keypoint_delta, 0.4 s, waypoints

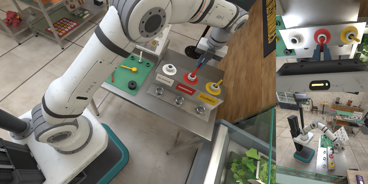R 336 449 439, 0 100 0, 89 0 -45, 8. Base. Camera 687, 7 85 52, 100 -9 0

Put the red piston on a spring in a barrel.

R500537501507499496493499503 B500500500
